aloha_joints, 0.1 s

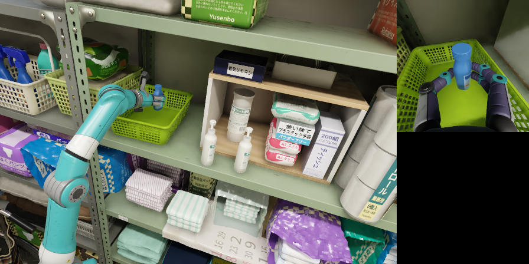R joints 59 9 41 -13 68 67, 323 -392 1508, 57 -77 -30, -80 -60 0, 23, tips 0 -19 121, 10 19 123, -10 18 123. Torso joints 582. Camera -474 -115 1890, 74 -43 -52, -45 -89 10
[1.022, 0.154, 0.717, -0.222, 1.183, 1.168, 0.21, 0.000, -0.019, 0.121, 0.010, 0.019, 0.123, -0.010, 0.018, 0.123, 0.582]

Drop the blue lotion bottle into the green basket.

[0.930, 0.234, 0.659, -0.276, 1.221, 1.189, 0.08, 0.000, -0.005, 0.116, 0.010, 0.006, 0.119, -0.010, 0.006, 0.119, 0.582]
